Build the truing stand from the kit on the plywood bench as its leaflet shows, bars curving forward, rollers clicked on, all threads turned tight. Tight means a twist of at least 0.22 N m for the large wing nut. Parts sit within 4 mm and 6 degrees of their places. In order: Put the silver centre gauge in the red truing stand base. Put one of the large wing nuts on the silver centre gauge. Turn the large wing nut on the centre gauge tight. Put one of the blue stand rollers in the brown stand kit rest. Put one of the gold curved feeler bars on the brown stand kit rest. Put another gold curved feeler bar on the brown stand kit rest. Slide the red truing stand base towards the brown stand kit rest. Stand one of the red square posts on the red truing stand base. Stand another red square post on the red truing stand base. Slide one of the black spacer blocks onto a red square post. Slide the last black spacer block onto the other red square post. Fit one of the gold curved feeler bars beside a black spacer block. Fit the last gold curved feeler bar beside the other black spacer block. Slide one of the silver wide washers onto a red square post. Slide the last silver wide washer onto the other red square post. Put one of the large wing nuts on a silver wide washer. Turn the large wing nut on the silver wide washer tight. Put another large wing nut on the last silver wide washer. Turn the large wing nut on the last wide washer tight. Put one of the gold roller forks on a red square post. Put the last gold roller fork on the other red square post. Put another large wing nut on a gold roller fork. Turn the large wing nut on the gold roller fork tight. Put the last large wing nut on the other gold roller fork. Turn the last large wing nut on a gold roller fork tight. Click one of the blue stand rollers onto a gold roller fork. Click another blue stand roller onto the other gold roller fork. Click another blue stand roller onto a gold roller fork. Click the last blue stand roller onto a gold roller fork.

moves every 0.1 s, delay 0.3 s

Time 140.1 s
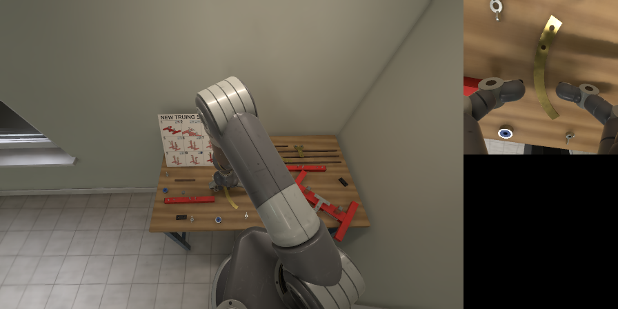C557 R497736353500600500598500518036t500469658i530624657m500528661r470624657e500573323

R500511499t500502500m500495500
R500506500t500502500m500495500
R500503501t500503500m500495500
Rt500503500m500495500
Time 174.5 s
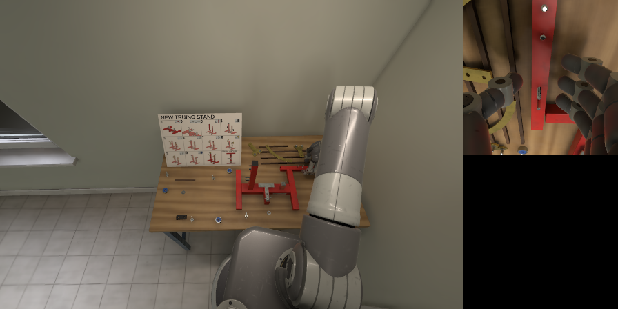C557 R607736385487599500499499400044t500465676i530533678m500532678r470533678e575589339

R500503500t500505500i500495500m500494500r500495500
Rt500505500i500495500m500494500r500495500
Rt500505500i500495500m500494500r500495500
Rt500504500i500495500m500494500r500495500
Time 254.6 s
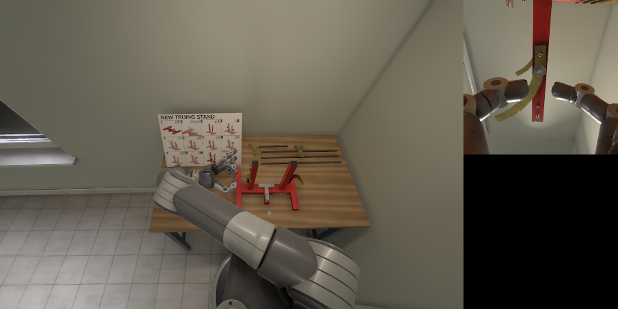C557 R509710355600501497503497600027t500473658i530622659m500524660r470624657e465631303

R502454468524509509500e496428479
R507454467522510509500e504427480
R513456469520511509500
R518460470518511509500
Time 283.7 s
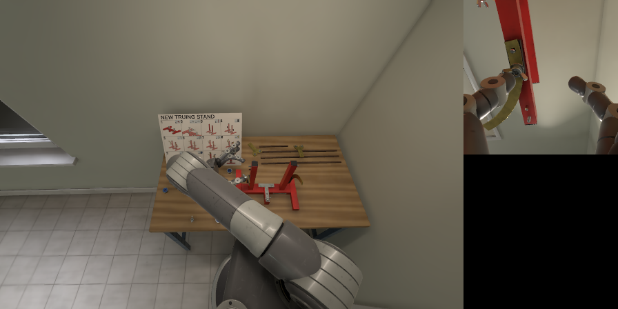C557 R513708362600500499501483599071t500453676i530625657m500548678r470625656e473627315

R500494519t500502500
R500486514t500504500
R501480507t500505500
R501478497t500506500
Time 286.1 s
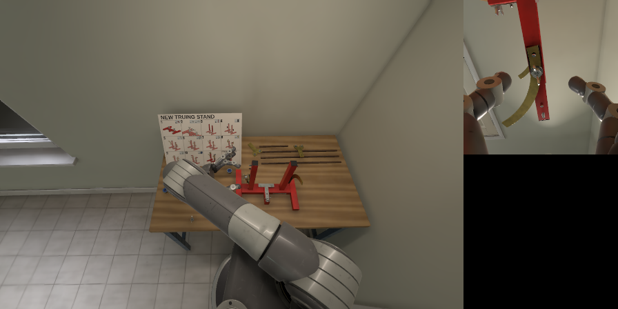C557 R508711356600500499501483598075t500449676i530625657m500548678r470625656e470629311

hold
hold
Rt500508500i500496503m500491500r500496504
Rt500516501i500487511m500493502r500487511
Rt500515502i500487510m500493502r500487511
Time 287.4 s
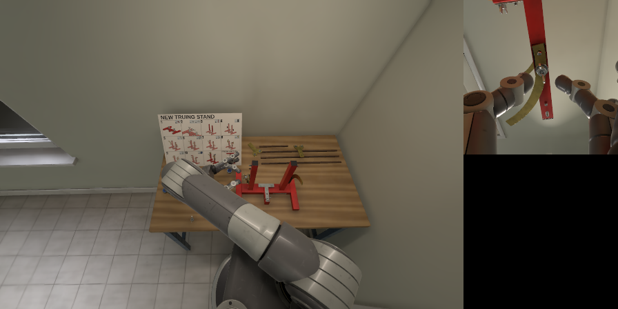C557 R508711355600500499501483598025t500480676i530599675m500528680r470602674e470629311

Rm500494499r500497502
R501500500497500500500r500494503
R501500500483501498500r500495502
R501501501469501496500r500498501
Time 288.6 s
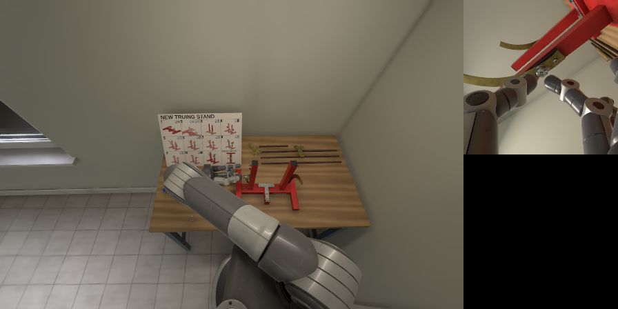C557 R509711355600494498506577563008t500483676i530594676m500515678r470595676e470633310

R502500500452503500500
R502500499451502500500e502499503
R502499499451502500500
R502499500452503500500
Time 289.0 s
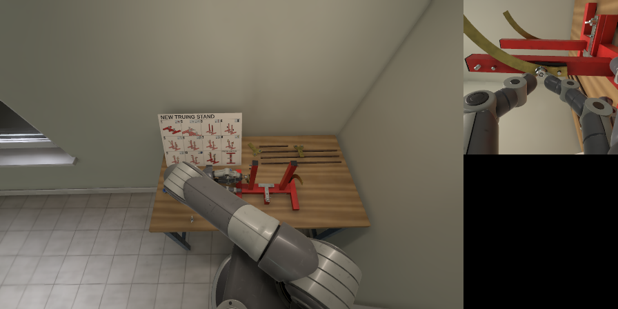C557 R510711355600494498505600495008t500483676i530594676m500515678r470595676e470632310

R502501500452503500500
R503500500457503501500
R509500500475502500500
R513500500496500500500
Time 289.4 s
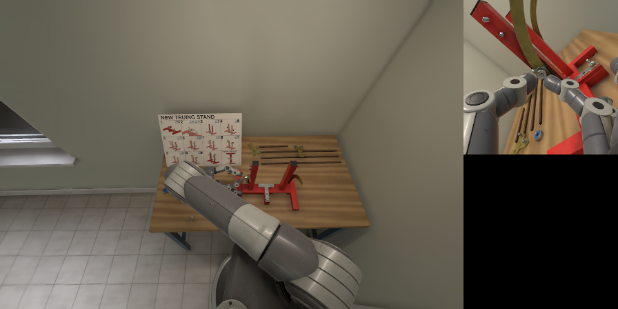C557 R510711355600494499503569428008t500483676i530594676m500514678r470595676e471632311

R509500500521498500500e504494506
R502500500540497500500e502499504
R500500500547498500500
R501500500547498500500
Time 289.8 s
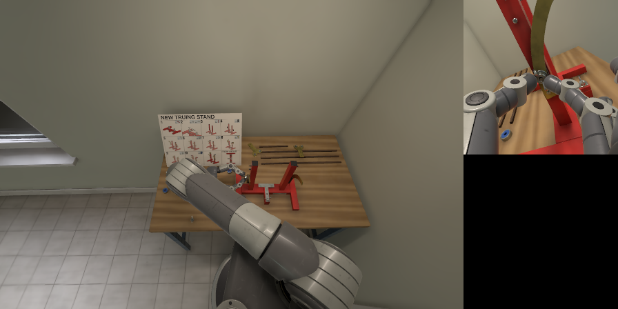C557 R514711355600494499502549413008t500483676i530594676m500514678r470595676e472631313

R501499500547497500500t500502500m500499499
R501500500547497499500m500498499
R500500500547497500500t500504500e500501501
R500500500547497500500m500496499
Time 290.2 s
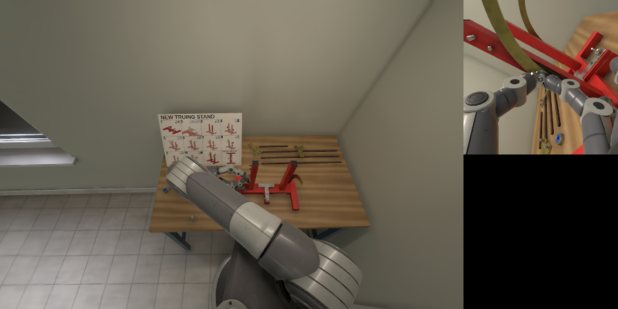C557 R514711355600494499505594465009t500482676i530594676m500515678r470595676e472630313

R501500500547498500500
R501500500547498500500
R501500500547497500500
R501500501548497500500t500501499m500499500e501498501
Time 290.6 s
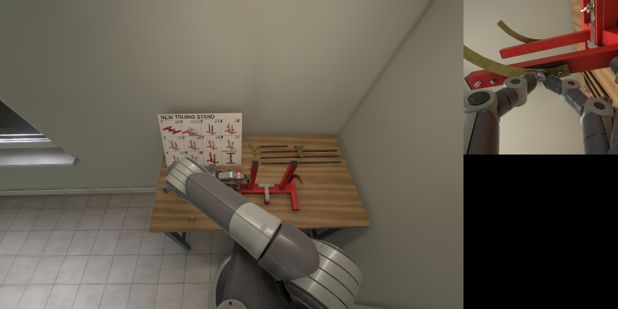C557 R514711355600494499506593536010t500483677i530594676m500516678r470595677e472630313

R501500501548497500500t500502498m500498499
R501501501547497500500t500503496m500496498
R501501500547497499500t500505496m500494497
R501501500545497499500t500508496m500493497e501501501
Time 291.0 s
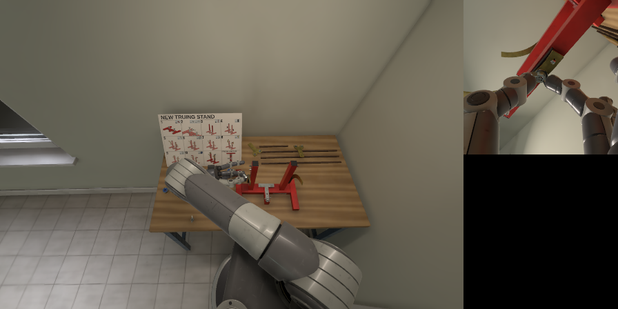C557 R514711355600494498504546589011t500482677i530594676m500516679r470595677e472631312

R501501501533498500500t500510497m500492497
R501501501519499500500
R501501501508499500500
hold
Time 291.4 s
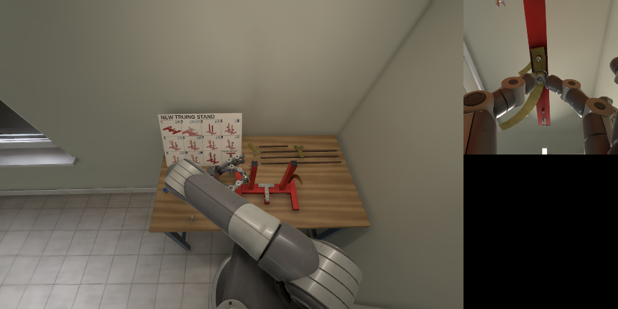C557 R514711355600494498501481598012t500481675i530594676m500516678r470595677e471631312

hold
hold
R501501502486501500500
R498501502472502500500
R492500501474501500500t500500501m500497499
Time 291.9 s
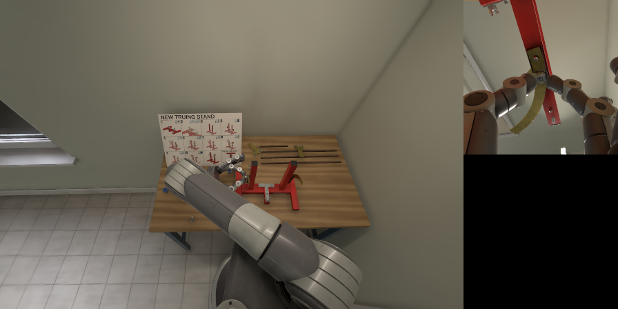C557 R514711355600494498500471596011t500483675i530594676m500517679r470595677e471630312

R485500501483500500500t500498502m500497500
R481500500492500500500t500496504
R484500500497500500500t500498502m500500501
R490500500t500500499m500501500
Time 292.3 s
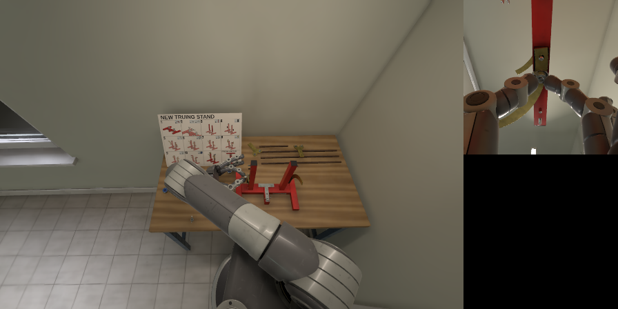C557 R512711355600494498502500600005t500485675i530594676m500514678r470595677e471631311

R495500500
Rt500501499m500501500
hold
hold
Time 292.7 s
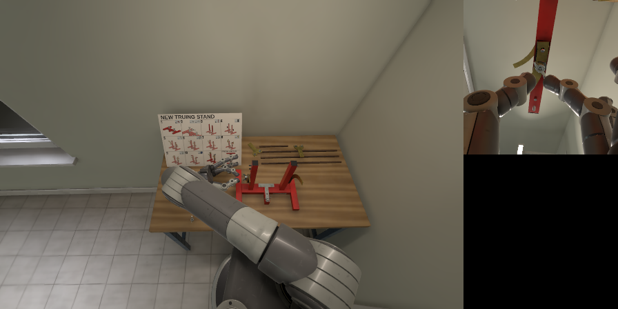C557 R506711355600494499502508600008t500482677i530594676m500513678r470595677e469635308

hold
R492501489504505507500t500486499i500530481m500518499r500530480
R483503476508510515500t500480491m500521482
R483504464511512519500t500483484m500517482e502454508
R489507454513513520500t500489484m500508487
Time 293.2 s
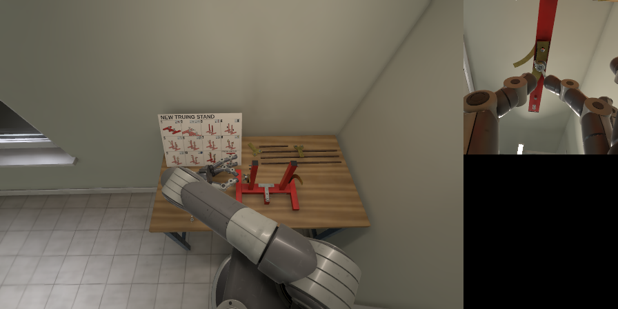C557 R505711355600495498502507600008t500483676i530595676m500515678r470596676e469635308

R493508451514513520500t500498489m500503496e505443503
R495509452515513521500t500501494m500496499e507441499
R497510454516514521500t500502498
R501510460517514521500t500495506m500494498r500499501
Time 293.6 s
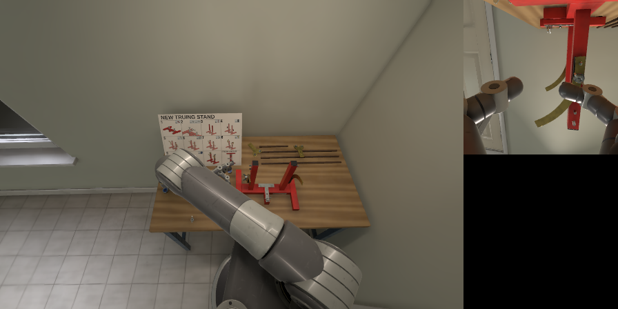C557 R499715337595524483520493598044t500466662i530624658m500533661r470624657e470618311

R504510467517514522500t500500502m500498500r500501500
R506509472517515522500t500502500
R508508480516515521500t500504498
R511508487516515521500
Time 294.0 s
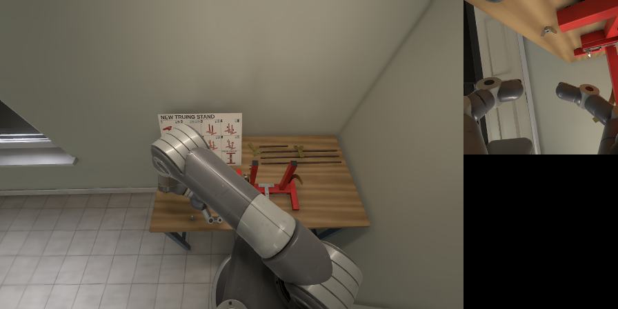C557 R498720318579556476542478588038t500466660i530624657m500528659r470624657e474594311

R514507493515515520500
R517507498515515519500
R519507502514516519500
R521507506514517519500
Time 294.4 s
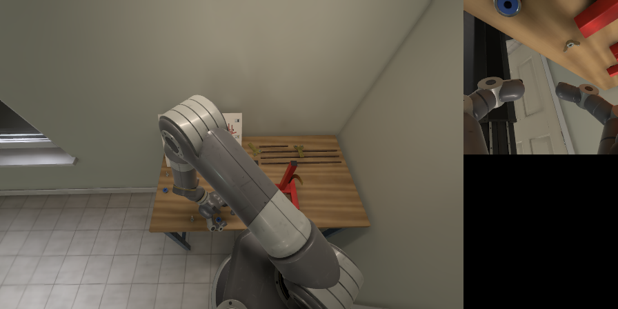C557 R501725310553582479567475570036t500469658i530624657m500528660r470625656e485574311

R526508512514520518500
R529508515513522518500
R528509517511523516500
R526511517509524512500
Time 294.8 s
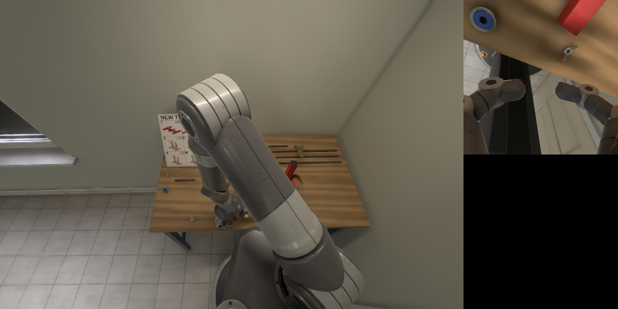C557 R509728312524596488588484545035t500469658i530624657m500528660r470625657e495564311

R518511512505520507500
R508508506502514504500
R502505502501507501500
R500502500501502500500
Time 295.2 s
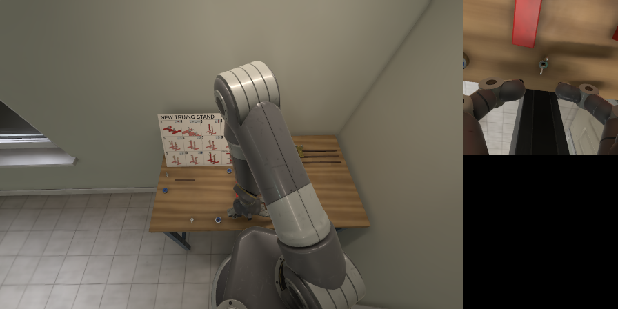C557 R520733319502600499600498509035t500469658i530624657m500528660r470625657e509564322

hold
hold
R500512501500499500500t500503500m500497500
R499523501t500504500m500495500
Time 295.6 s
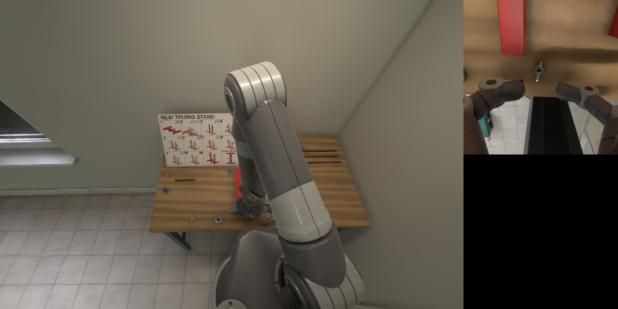C557 R521734320500600500600500500035t500469658i530624657m500528660r470625657e514567326

R499524501500499500500t500504500m500495500e487526510
R499518500t500504500m500495500
R500511499m500495500
R500507500t500503499m500495500
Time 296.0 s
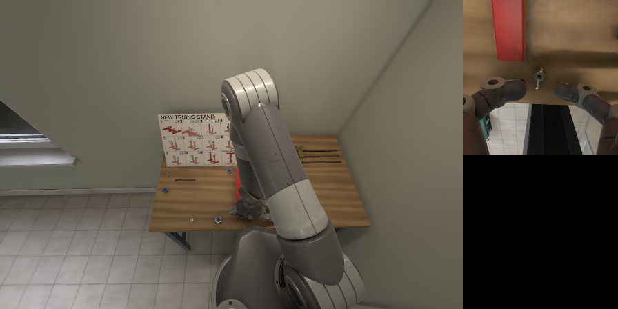C557 R521741320500600500600500501030t500472658i530624657m500525660r470625657e512572329

Rt500504499m500495500
Rt500504499m500495500
Rt500504500m500495500
Rt500504500m500495500
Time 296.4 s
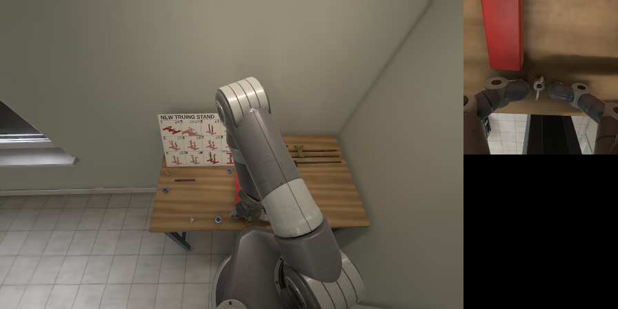C557 R521746320500600500600500501020t500475658i530624657m500519660r470625657e508579331

Rt500504500m500495500
Rt500504500m500495500
Rt500505500m500500499
Rt500500499m500499499
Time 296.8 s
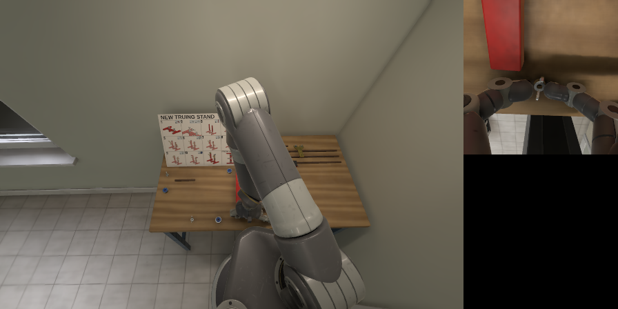C557 R521746320500600500600500501010t500479658i530624657m500513660r470625657e508579331

Rt500502498i500498502m500495497r500498502
Rt500502497i500493506m500492496r500494505
Rt500504498m500491496r500492507
R500499500t500505497i500492506m500492496r500492506
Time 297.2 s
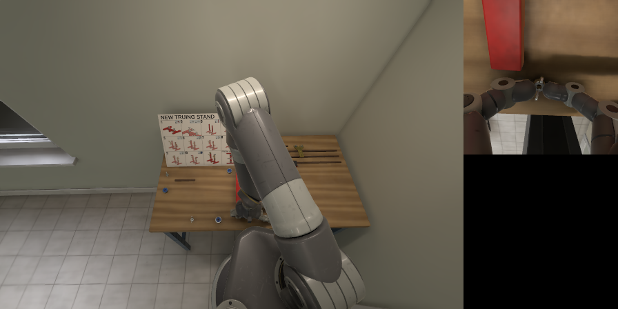C557 R521746320500600500600500501007t500482658i530624657m500512660r470625657e508579331

R500497500i500492506m500492496r500492506
R500493500i500492506r500492506
R502489498i500492505r500492505
R513486493499503501500i500492505r500492505
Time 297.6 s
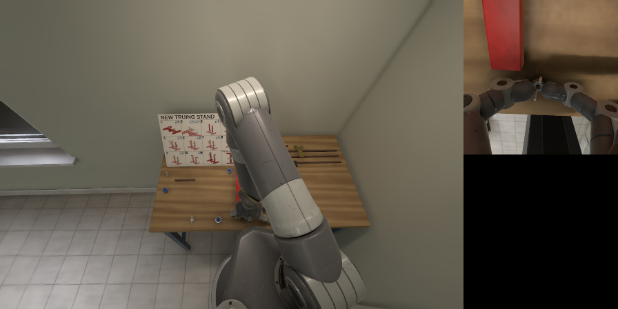C557 R521745320500600500600500501007t500481658i530616664m500511660r470616664e508579331

R525485487497506502500i500492505r500493504
R533486484495507503500i500492505r500492504e548488511
R537488483494506504500e557490511
R537489483494506504500r500494503
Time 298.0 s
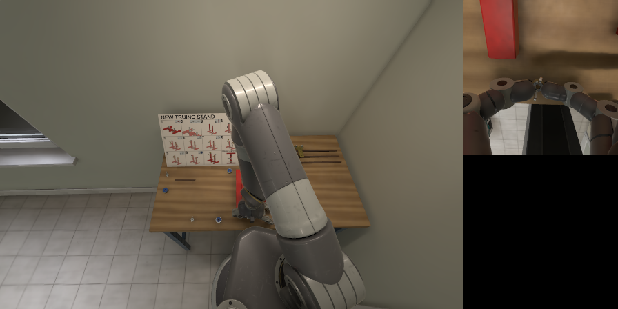C557 R525740318499600499600501498007t500481658i530606671m500511660r470606671e513574330

R531491487495505504500r500494503
R525493491495504504500
R522493493495504503500
R522493494495504503500
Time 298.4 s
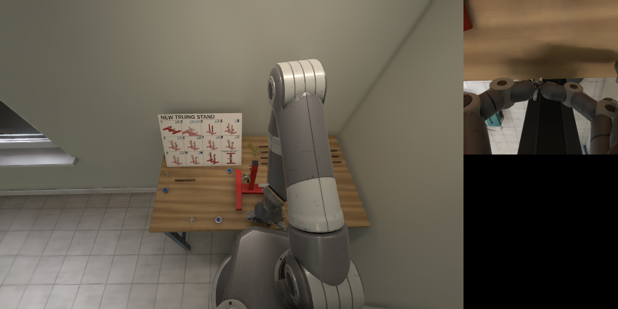C557 R540735310493599492599506488007t500481658i530599675m500511660r470599674e536570334

R522494493495504504500
R521494495495503504500
R519494498495503503500
R517494499495504503500
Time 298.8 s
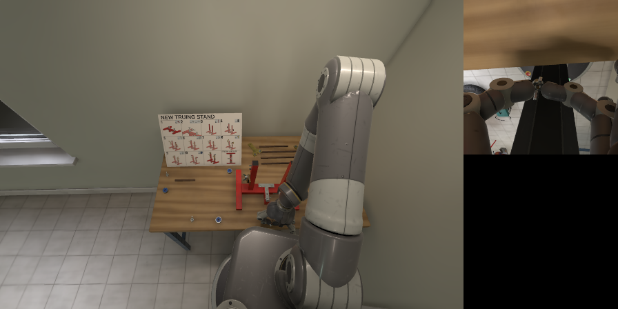C557 R549732307487598485598510482007t500481658i530599675m500511660r470595676e561567332

R516494498495504504500
R517494499496504504500e546502472
R517494499496503504500e537502474
R515494499495503504500e530502476
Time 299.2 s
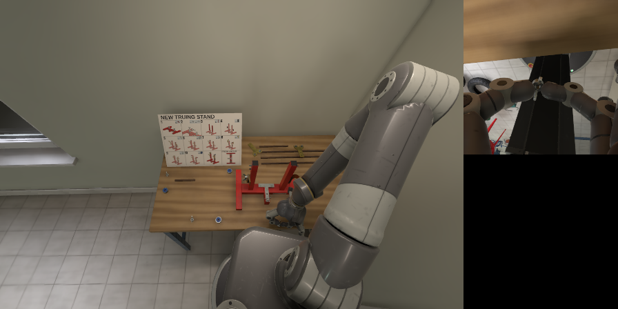C557 R557729306482596479596513476007t500481658i530599675m500511660r470595676e586565322

R518492501494505505500e531504474
R526488506491507509500e534506470
R533485510488509512500e533511472
R533484514487511513500e531517476
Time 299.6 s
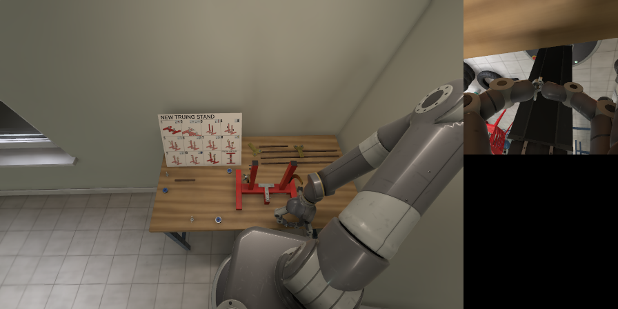C557 R564726305475593474594517470007t500481658i530599675m500511660r470595676e602566311

R529484521487512515500
R526485528486513517500
R525486532486514518500
R520487538486516520500
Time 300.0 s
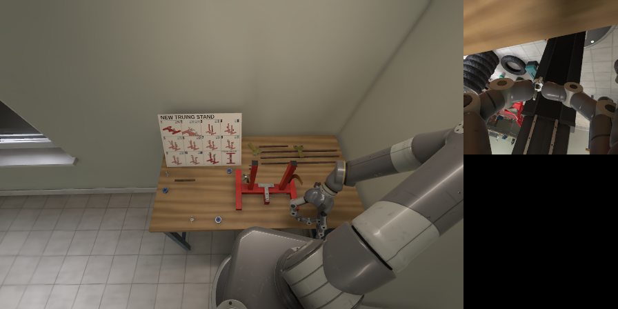C557 R578719310455582464584526453007t500481658i530599675m500511660r470595676e616570299

R516489542486517521500e519557508
R511491545486519523500e513561513
R504494549485523526500e504564520
R495498549485525526500
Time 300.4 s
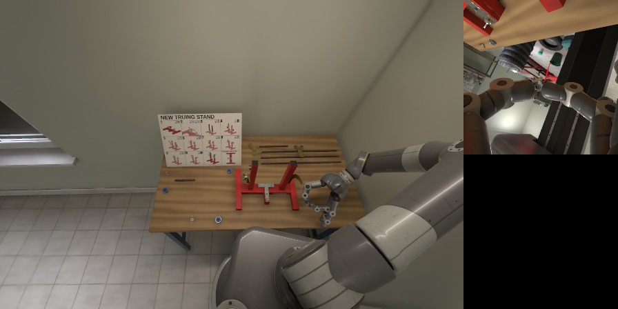C557 R587712325427558464562535430007t500481658i530599675m500511660r470595676e625586298

R485501540487523524500
R480502526490520520500
R479503513493516514500
R481503505495511508500
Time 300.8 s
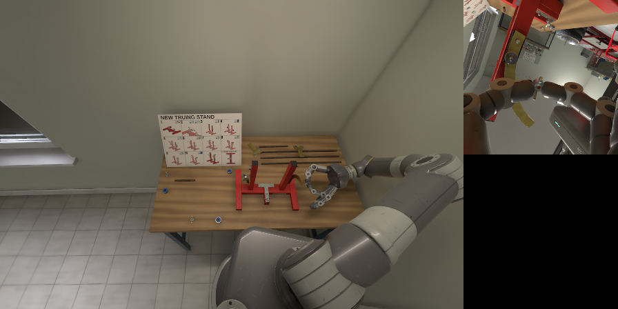C557 R587708346403520485521534408007t500481658i530599675m500511660r470595676e629612303

R488502501497505504500
hold
R499501500
hold
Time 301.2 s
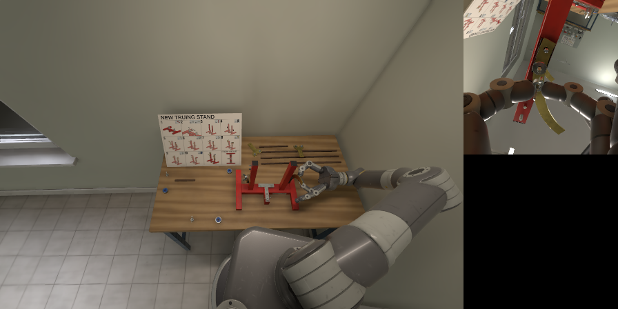C557 R580708352400501504497527404007t500481658i530599675m500511660r470595676e631624301

hold
R498503500
R498506501500501499500
R499507501
R499505501
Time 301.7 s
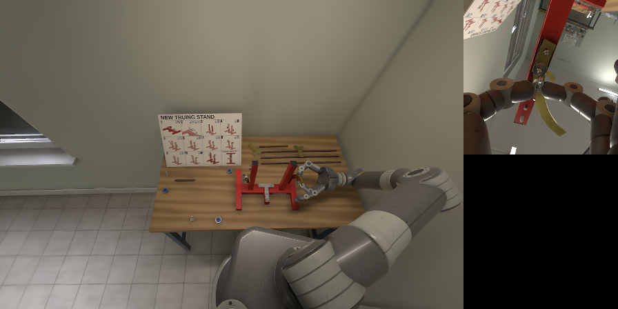C557 R579708352400500504496526404007t500481658i530599675m500511660r470595676e631624301

R499504500
R498502500
R497501500
R497500500
